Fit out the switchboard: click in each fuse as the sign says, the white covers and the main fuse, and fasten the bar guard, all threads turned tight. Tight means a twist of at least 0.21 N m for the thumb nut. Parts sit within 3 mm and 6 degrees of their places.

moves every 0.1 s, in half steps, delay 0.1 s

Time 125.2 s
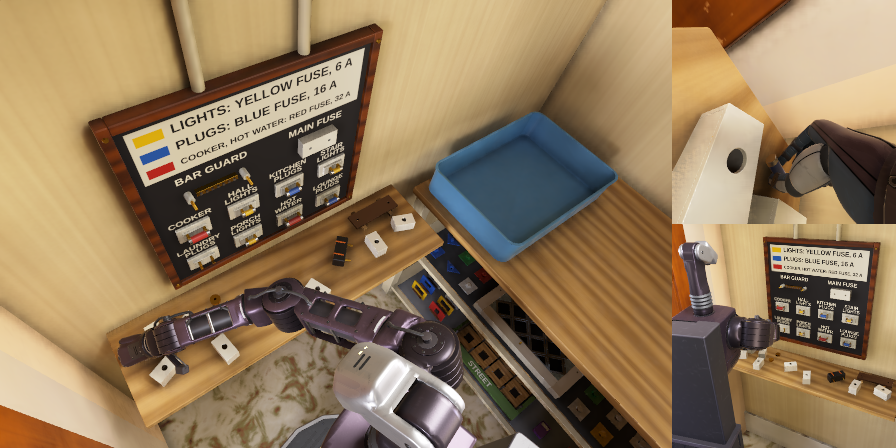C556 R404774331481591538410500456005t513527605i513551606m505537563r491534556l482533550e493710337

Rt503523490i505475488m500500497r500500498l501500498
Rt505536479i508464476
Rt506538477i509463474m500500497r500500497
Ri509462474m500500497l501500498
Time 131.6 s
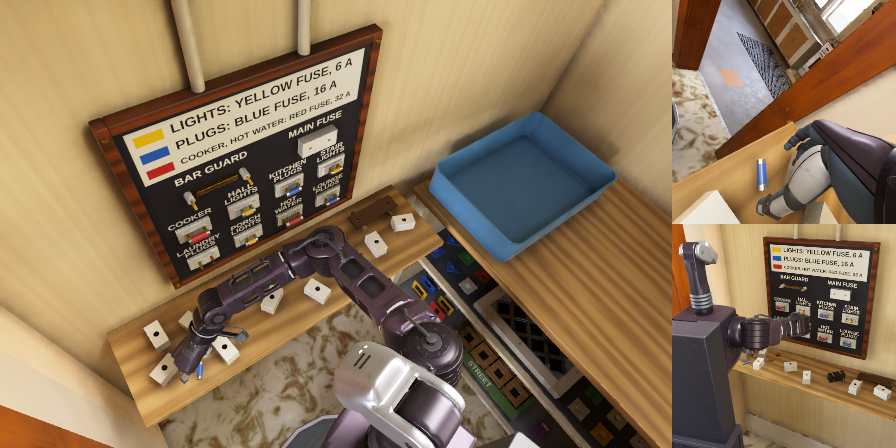C556 R441764321492599508448503414045t513500604i512578605m505536562r492533555l482532550e513700362

R502496498501438516500
R502496500501438516500
R500502500501450515500
R500510500502462511500
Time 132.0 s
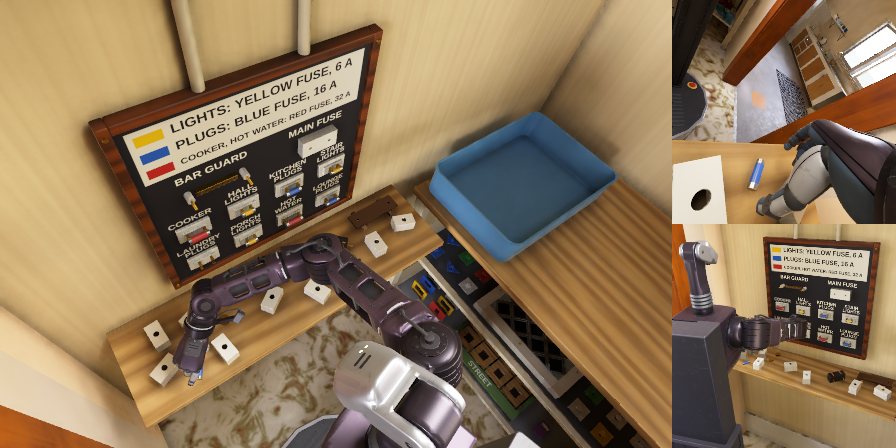C556 R441763321480598502490500401045t513500604i512578605m505536562r492533555l482532550e511704360

R500516500501478506500
R500514498
R501510496
R500504498
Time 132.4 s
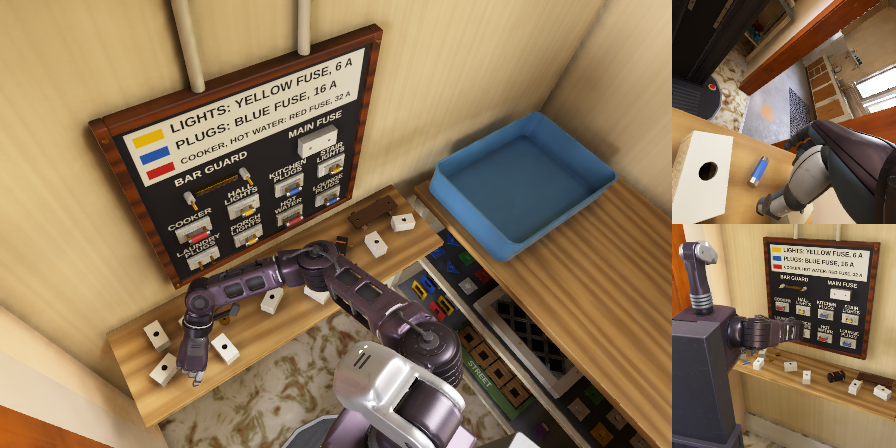C556 R441766321475597497508499400045t513500604i512578605m505536562r492533555l482532550e510706357

hold
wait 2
R502506498502500500500t500505500i500494500
R506514499
R507522497500498500500t500505500i500494500e500504498
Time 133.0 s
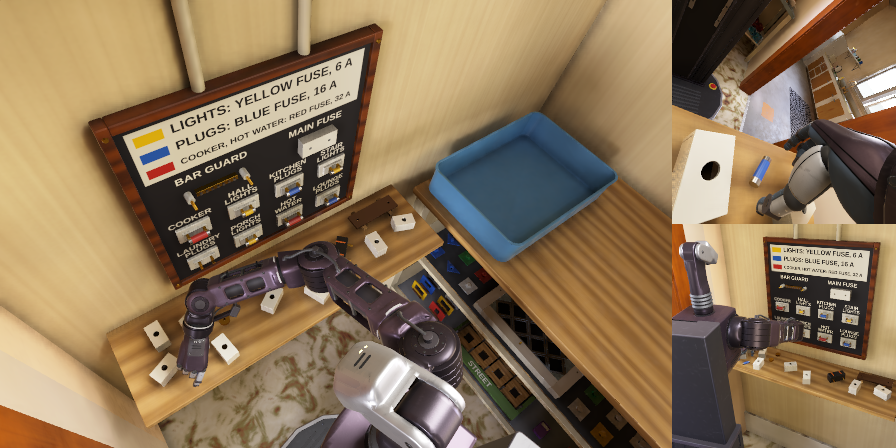C556 R441767321474597498508500400043t513501604i513577605m505536562r492533555l482532550e510707357

R507526497t500504500i500494500
R500524498t500504500i500494500
R498520500t500504500i500494500
R496514497t500504500i500495500
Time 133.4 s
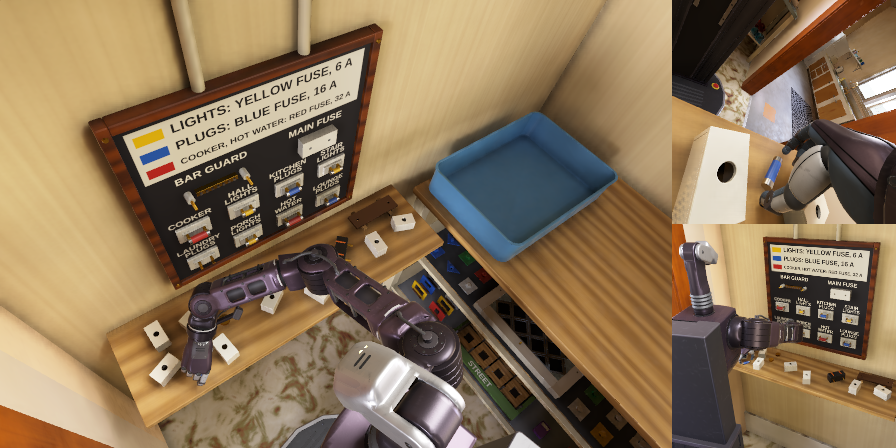C556 R442772321474597498509500400033t513507604i513569605m505536562r492533555l482532550e510709356

R496508497502500500500t500504500i500495500
Rt500504500i500495500
Rt500504500i500495500
Rt500504500i500495500
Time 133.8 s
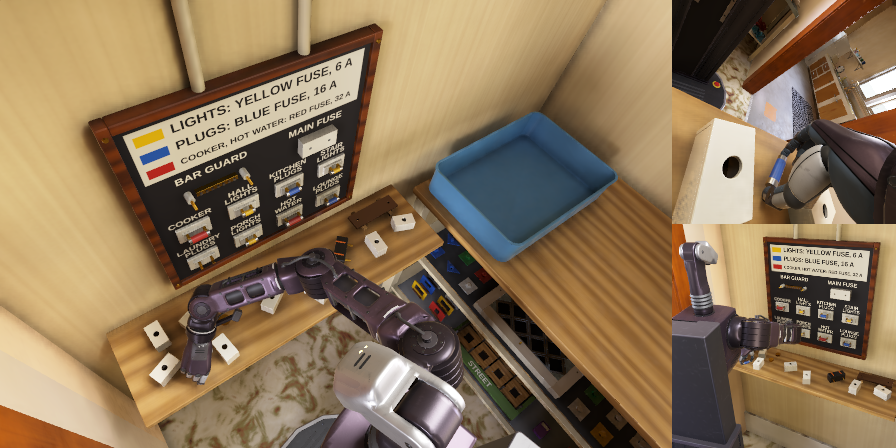C556 R441774321474597498509501400026t513511604i513563605m505536562r492533555l482532550e509710355

Rt501507499i501494499
Rt502523495i503479494m500500498r500501498l500501499
Rt503536488i505466486m500500497r500500497l501500498
Rt504539485i506463482
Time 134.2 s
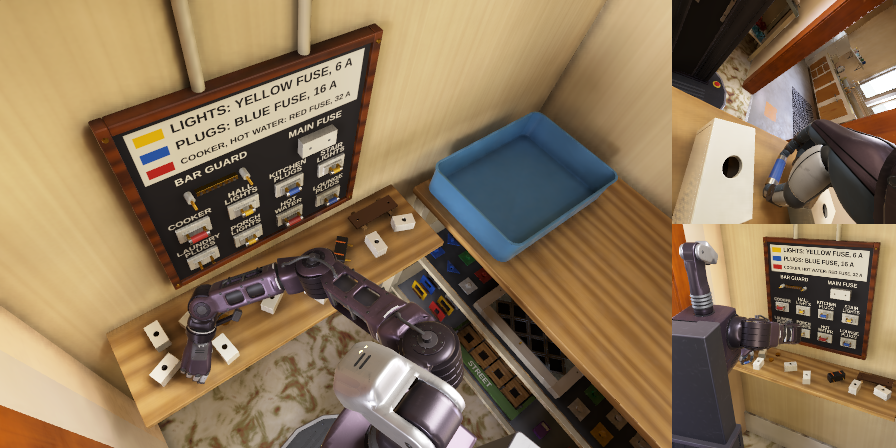C556 R441774321474597498509501400022t513514604i513561605m505536561r492534554l482533549e509710355

Rt504540484i506462481m500500497r500500498l501501498
Rm500500497r500500498l501500498
Rr500500498
Rm500500497r500500498l500500498
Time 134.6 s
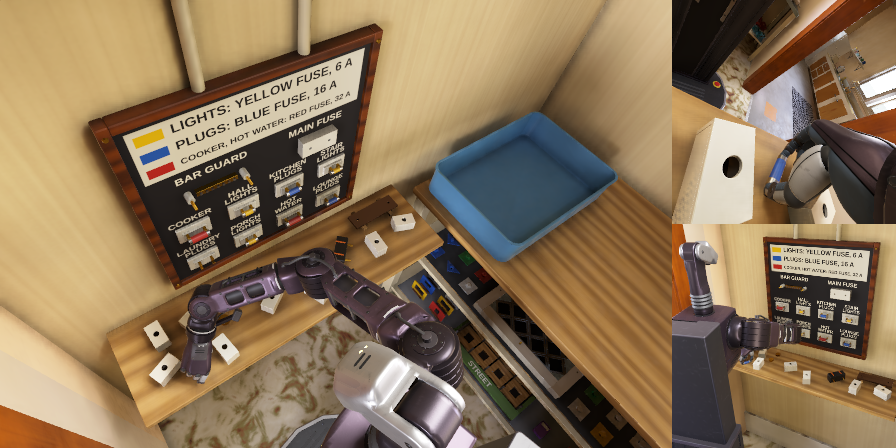C556 R441774321474597498509501400021t513515604i513561605m505536557r492534551l483533547e509710355

R500492498
R502480498m500500498r500500498l500500498
R503464505505502505500m500500498r500501498l500501498
R508452512514506511500
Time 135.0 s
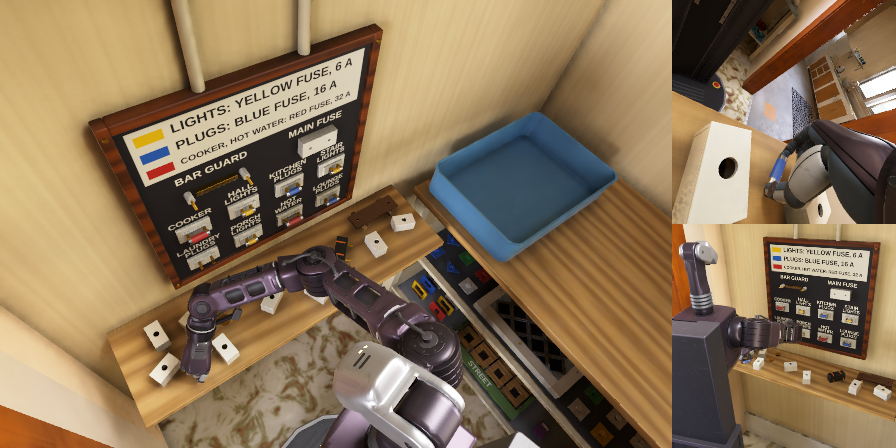C556 R441772321474597499509501400021t513515604i512561605m505536555r492533549l482533545e509709356

R515450525520510520500
R519452538529516530500m500501499r500501499l500501499
R519458547532522537500
R517462550529524540500
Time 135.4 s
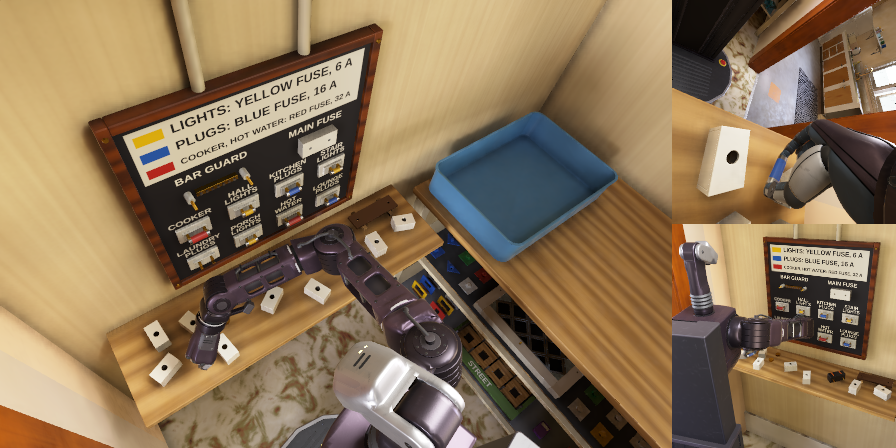C556 R444762329459589518498519402021t513515604i512561605m505537553r492535548l482534543e517701365

R514464552524528543500
R510466553519530547500r499501499
R508466554515534550500
R506468554511536549500
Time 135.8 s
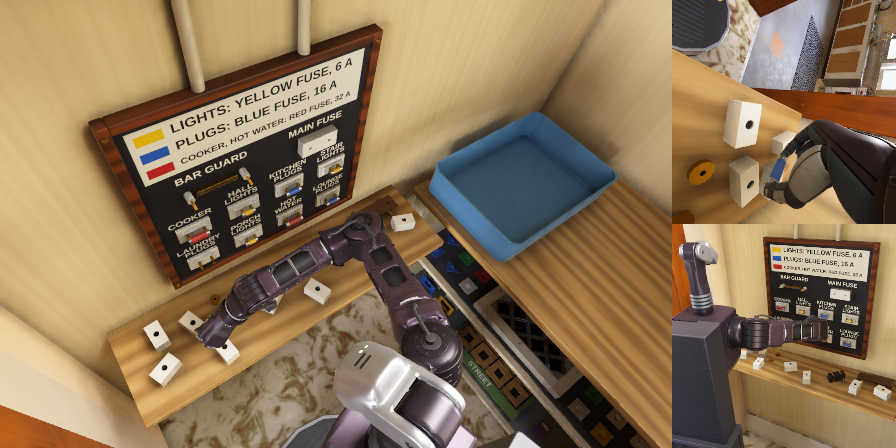C556 R446754341440568542470529409021t513515604i512561605m505537553r492535547l482535543e533699372

R506468554511538549500
R506466554510540551500
R508466553510540551500
R512466553511540549500
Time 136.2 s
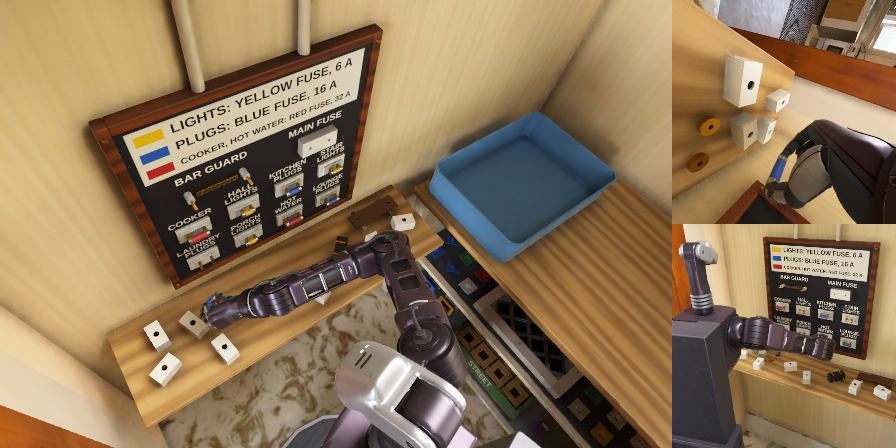C556 R447746353435543562439518423021t513515604i512561605m505537553r491536547l482535543e548712369

R513468549512538545500
R508472544511532537500
R502482533508522524500
R494494521
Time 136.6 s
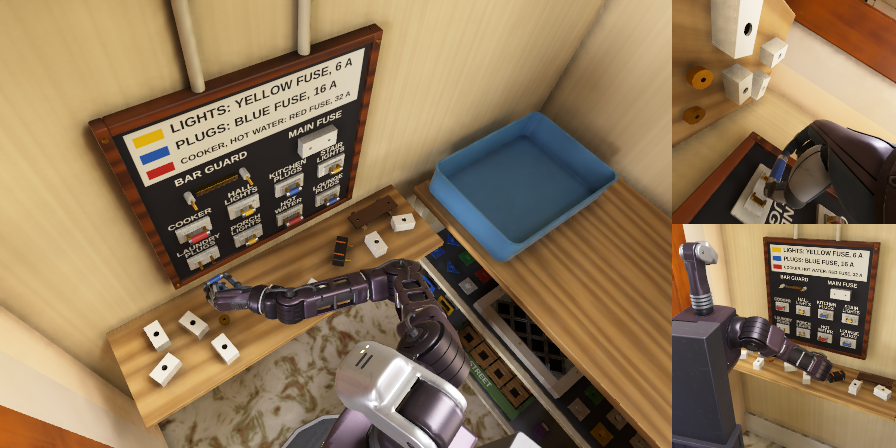C556 R450739363442520579419502441021t513515604i512561605m505537553r491536547l482535543e557726360

R492500511
R495500505502502500500
hold
hold
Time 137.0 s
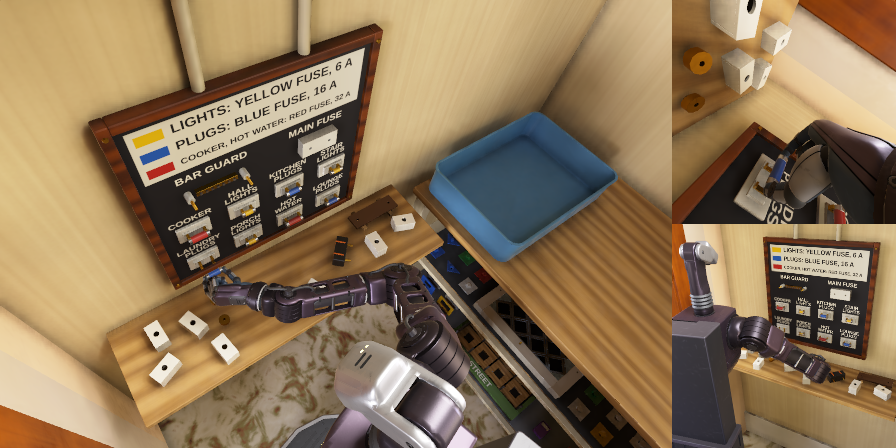C556 R449738366444518581418500443021t513515604i512561605m505537553r491536547l482535543e557728358

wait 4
R498500498
hold
R498500498
hold
hold
R496500501
R493502507500500498500
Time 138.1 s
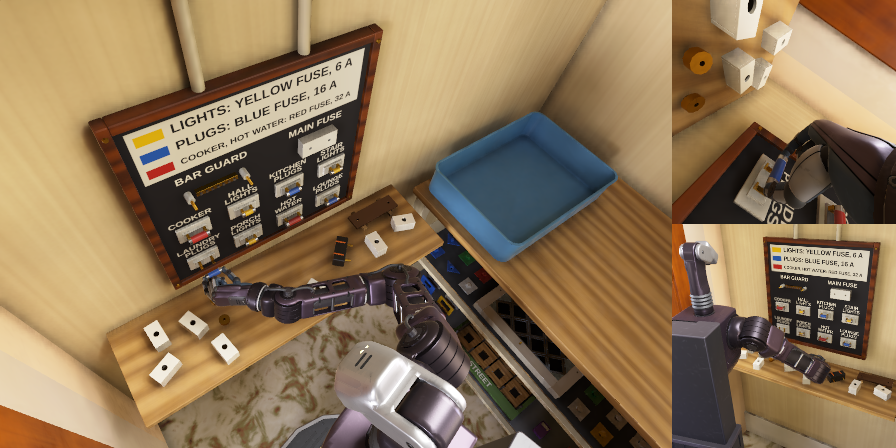C556 R448739366444518581417500444021t513515604i512561605m505537553r491536547l482535543e557728358

R489502514
R486500518503502496500
R487500516
R488500512
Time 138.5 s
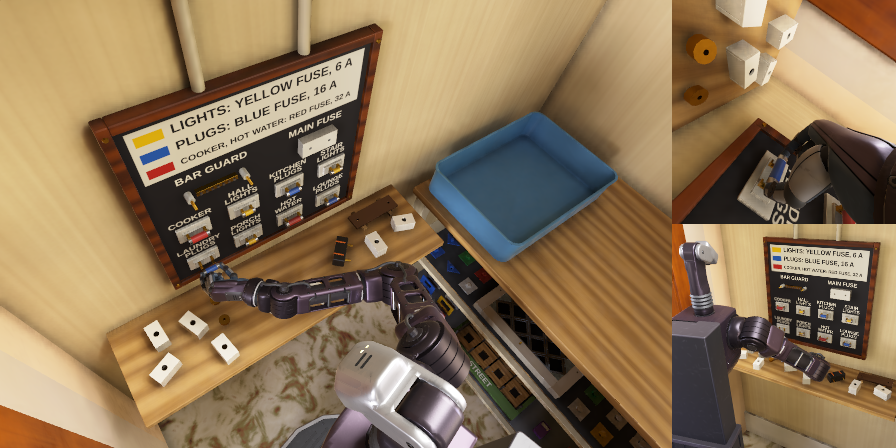C556 R446739369445518582417502444021t513515604i512561605m505537553r491536547l482535543e555728359

R490500510
R492500511
R494500511
R491502515
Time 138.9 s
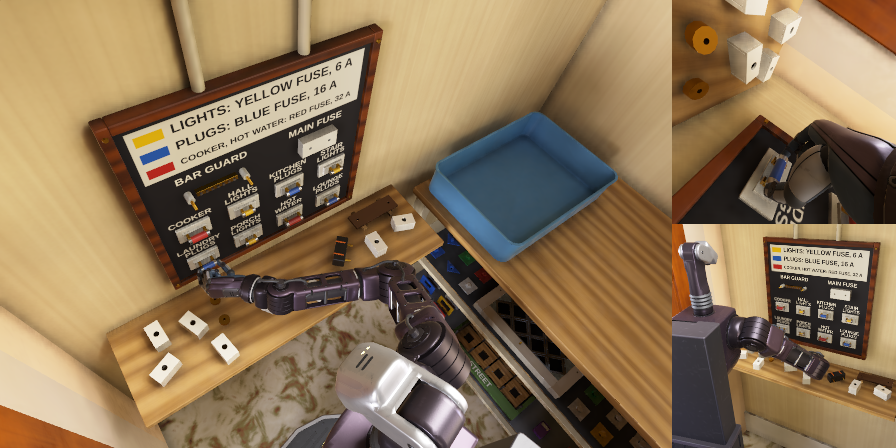C556 R445739371445518582417502444021t513515604i512561605m505537553r491536547l482535543e553727359

R489502516
R489502516
R491502517
hold
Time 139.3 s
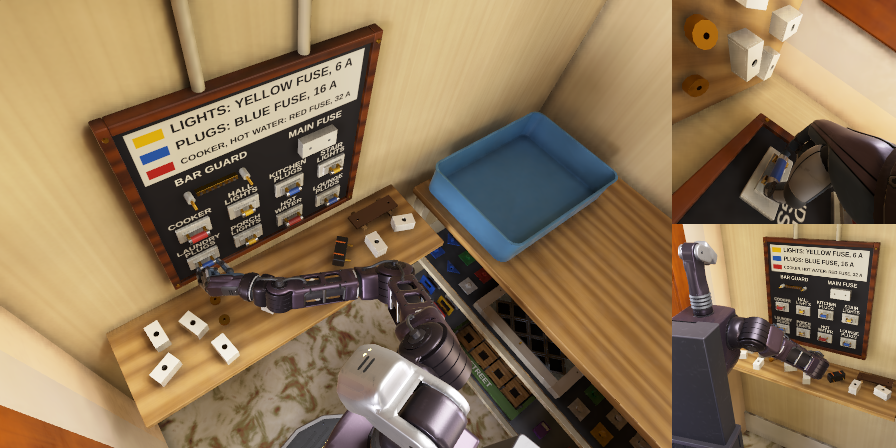C556 R444739372445518582417502444021t513515604i512561605m505537553r491536547l482535543e552727359

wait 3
R497502506t501521495i503478494
R498502502t500499500i500499500
R500502500t500498500i500502500
R503500496t500496500i500504500
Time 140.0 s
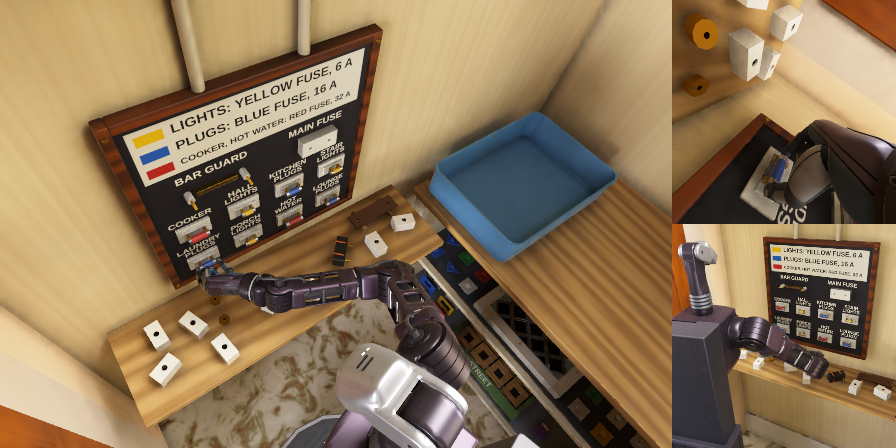C556 R444739372445518582417502444023t512514604i512561605m505537553r491536547l482535543e552727359

R509500487t501490500i501510500m500499502r500500501l500500501
R514500478t500492500i501511500m500500505r500498505l501498502
R524500472494502499500t500496500i501507500m500499506r500499504l500498504
R532502470488506500500i500501500m500499506r500498504l500499503
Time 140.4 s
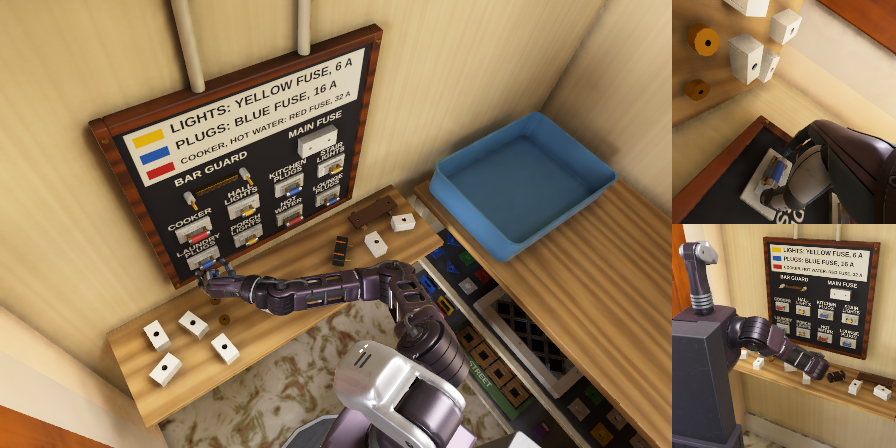C556 R445739370445518582417502444035t513506604i512571605m505537555r491535548l482534544e554727359

R539506475478512500500m500500505r500500504l500500502
R544510484468518498500t500501500r500500504l500501503
R545514497458524496500
R546516503450528494500t500501500l500500501
